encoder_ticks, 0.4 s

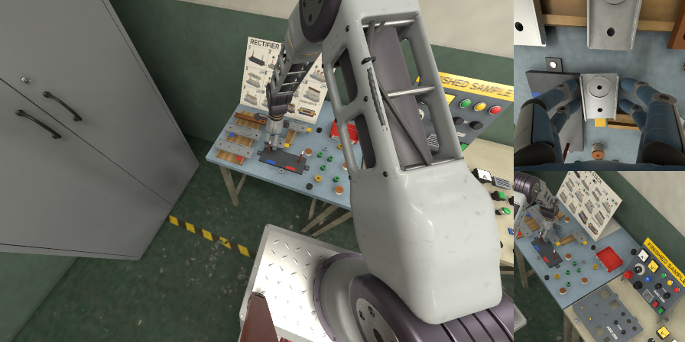R joints -31 59 93 0 28 29, 707 302 849, 0 0 -100, 100 3 0, 64, tips 18 -40 146, 18 40 146, -18 40 146, -18 -40 146. Torso joints 547. Camera 187 210 1501, 46 15 -88, 31 -95 0
1701,2716,3112,2049,2363,2376,64,18,-40,146,18,40,146,-18,40,146,-18,-40,146,547

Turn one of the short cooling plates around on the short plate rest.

1700,2716,3113,2049,2362,2376,48,18,-34,147,18,33,146,-18,33,146,-18,-33,146,548
